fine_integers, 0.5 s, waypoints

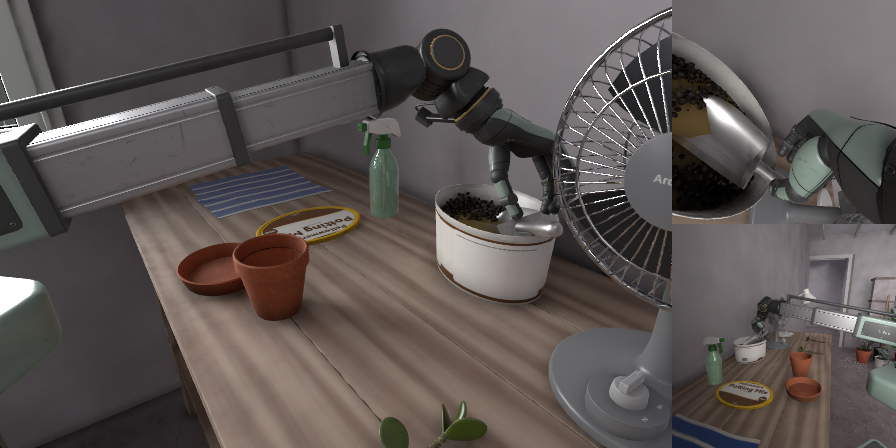R 753 421 150, 22 -39 -90, 89 45 2, 32, tips 15 23 124, 21 71 125, 4 71 125, -12 71 122. Camera 644 -182 390, -25 88 -41, 97 25 -6
75325,42079,14954,14324,23139,-3118,3215,1470,2342,12404,2079,7056,12491,398,7058,12524,-1248,7105,12168

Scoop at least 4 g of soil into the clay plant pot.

75348,42175,14622,13869,21803,-4445,3224,1466,2375,12398,2077,7063,12489,401,7066,12521,-1203,7082,12166
